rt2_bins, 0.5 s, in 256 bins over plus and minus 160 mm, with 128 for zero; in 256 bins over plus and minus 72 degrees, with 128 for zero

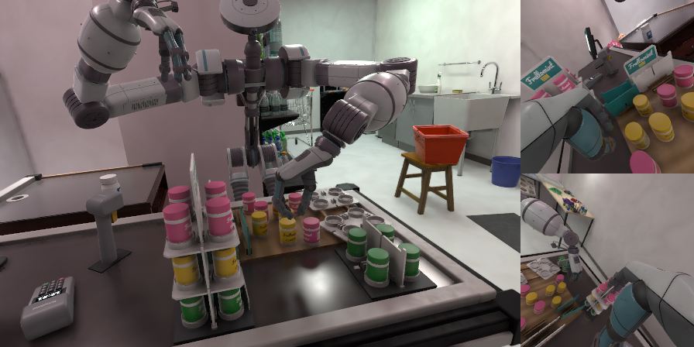R 599 -302 488, 0 0 -100, 91 41 0, 119, tips 21 -14 152, 30 130 154, 6 130 155. L 762 -40 137, 1 -5 -100, 3 100 -5, 13, tips 22 -41 153, 30 -75 154, 6 -75 155. Camera 1427 -241 469, -93 17 -31, 20 98 -7

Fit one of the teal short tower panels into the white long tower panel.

0 128 128 128 128 128 128 0 128 128 128 128 128 128 128 128 128 95 45 123 128 129 130 227 128 128 128 128 128 128 128 128 128
